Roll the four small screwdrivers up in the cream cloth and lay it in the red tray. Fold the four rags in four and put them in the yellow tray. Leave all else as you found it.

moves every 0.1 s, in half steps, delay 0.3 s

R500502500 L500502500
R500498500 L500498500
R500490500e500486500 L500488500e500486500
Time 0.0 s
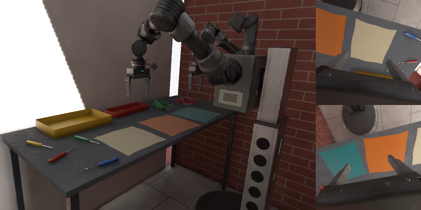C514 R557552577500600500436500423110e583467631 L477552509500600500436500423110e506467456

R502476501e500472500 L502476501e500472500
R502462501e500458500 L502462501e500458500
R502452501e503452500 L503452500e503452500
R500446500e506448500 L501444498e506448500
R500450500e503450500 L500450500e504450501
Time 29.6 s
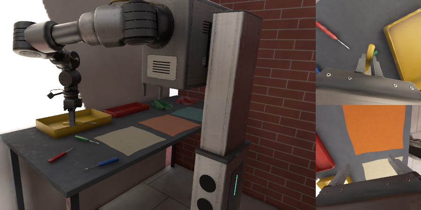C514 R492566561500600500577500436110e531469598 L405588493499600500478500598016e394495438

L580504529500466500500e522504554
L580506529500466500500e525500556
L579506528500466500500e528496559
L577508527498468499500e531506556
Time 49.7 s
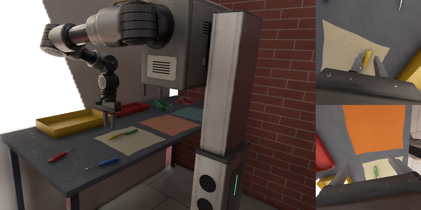C514 R492566561500600500577500436110e531470598 L443590497500600500415500552033e405495462

L447500439500492500500
L447500439500492500503e473484424
L449500440500492500500
L447500439500492500500
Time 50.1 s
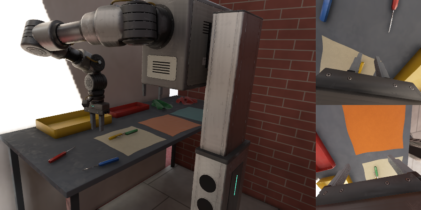C514 R492566561500600500577500436110e531470598 L430590483500600500411500546037e395493442

L449502437500492500500
L446502437500492500503
L447502439500492500500
L447502439500492500500
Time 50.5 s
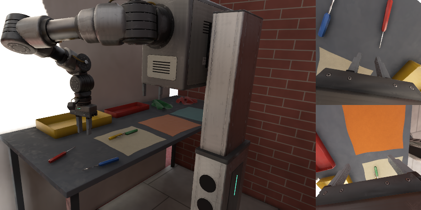C514 R492566561500600500577500436110e531470598 L421590472500600500409500542040e392491430

L449504437499492502500e497486424
L450512441499492502500
L461530453500494500500
L472548468500496500500
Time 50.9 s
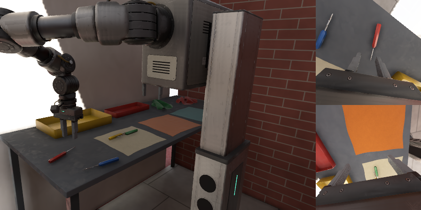C514 R492566561500600500577500436110e531470598 L410590460501600501407500537043e390490413

L486546483
L497534495
L502518501
hold
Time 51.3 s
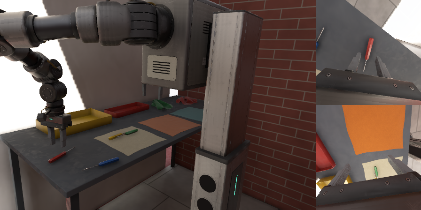C514 R492566561500600500577500436110e531470598 L403596451500600500406500534043e390492403

hold
hold
L498506496
L498514490
L496522483
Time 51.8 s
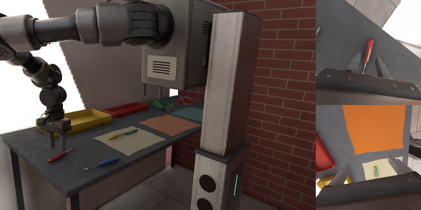C514 R492566561500600500577500436110e531470598 L403599451500600500406500533043e390494403

L494528479
L496534483
L498536487
L501530496
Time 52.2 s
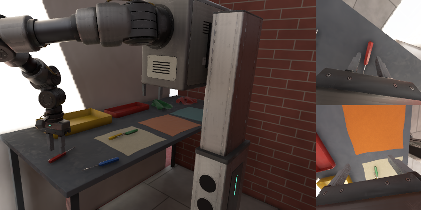C514 R492566561500600500577500436110e531470598 L402601449500600500406500533043e391496401

L498518499
hold
L500504500
hold
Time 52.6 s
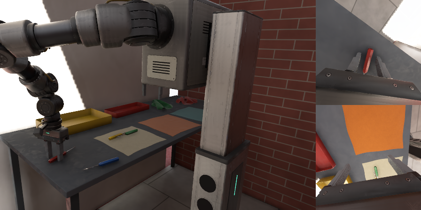C514 R492566561500600500577500436110e531470598 L402608447500600500406500534043e392500400

hold
L500500500500500500496
hold
L500502500500500500496
hold
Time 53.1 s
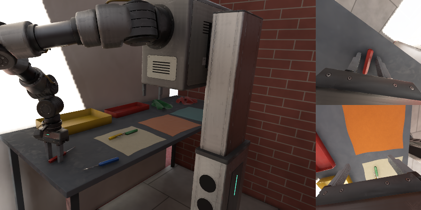C514 R492566561500600500577500436110e531470598 L401608447500600500406500534043e392500400

L500502500500500500496
hold
L500502500500500500496
hold
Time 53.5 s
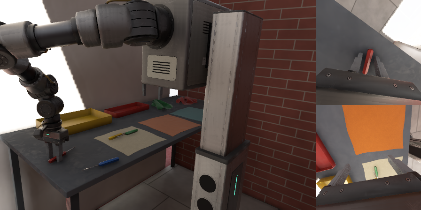C514 R492566561500600500577500436110e531470598 L401608447500600500406500534035e392500400

L500502500500500500496
hold
L500502500500500500496
hold
